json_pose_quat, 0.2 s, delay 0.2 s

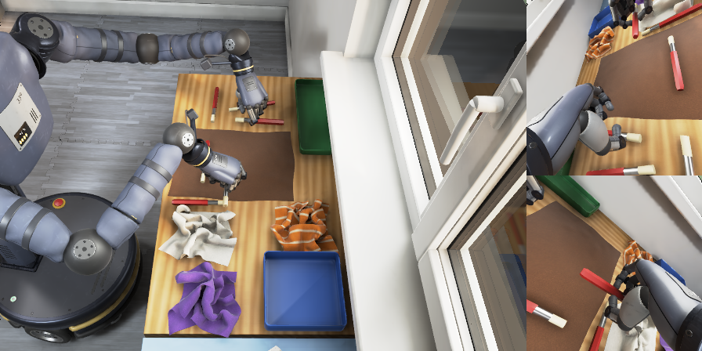R 612 12 820, 0 0 -100, 99 15 0, 4, tips 18 33 106, 19 60 107, 6 44 65, -10 41 58, -21 41 52. L 624 267 807, 0 0 -100, -59 81 0, 16, tips 17 -25 106, 18 -69 108, 6 -44 74, -10 -40 66, -22 -40 59. Base. Camera 755 -698 1846, -4 59 -80, 99 14 5
{"right": {"position": [0.612, 0.012, 0.820], "rotation": [0.003, 0.653, 0.757, -0.001], "gripper": 0.004, "thumb": [0.018, 0.033, 0.106], "index": [0.019, 0.060, 0.107], "middle": [0.006, 0.044, 0.065], "ring": [-0.010, 0.041, 0.058], "little": [-0.021, 0.041, 0.052]}, "left": {"position": [0.624, 0.267, 0.807], "rotation": [0.002, 0.312, -0.950, 0.000], "gripper": 0.016, "thumb": [0.017, -0.025, 0.106], "index": [0.018, -0.069, 0.108], "middle": [0.006, -0.044, 0.074], "ring": [-0.010, -0.040, 0.066], "little": [-0.022, -0.040, 0.059]}, "base": [0.000, 0.000, 0.000]}

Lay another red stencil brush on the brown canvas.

{"right": {"position": [0.580, 0.060, 0.818], "rotation": [-0.001, 0.656, 0.755, 0.002], "gripper": 0.000, "thumb": [0.018, 0.034, 0.104], "index": [0.019, 0.057, 0.106], "ring": [-0.010, 0.042, 0.058], "little": [-0.021, 0.040, 0.052]}, "left": {"position": [0.646, 0.295, 0.810], "rotation": [-0.001, 0.193, -0.981, 0.002], "gripper": 0.015, "little": [-0.021, -0.040, 0.059]}}
